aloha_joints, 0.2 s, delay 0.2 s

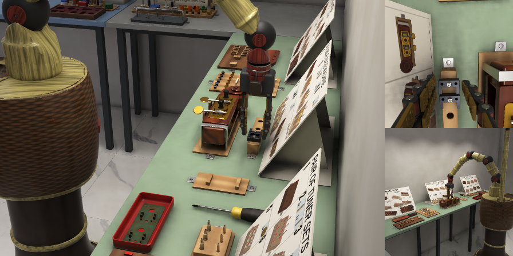R joints 20 33 32 74 0 41 95, 646 -217 76, 0 0 -100, -91 41 0, 46. Torso joints 264. Camera 243 -1487 779, 15 87 -47, 98 -17 0
[0.342, 0.578, 0.552, 1.290, 0.005, 0.714, 1.652, 0.35, 0.264]

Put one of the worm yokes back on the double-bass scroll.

[0.339, 0.589, 0.559, 1.287, -0.002, 0.695, 1.662, 0.35, 0.264]
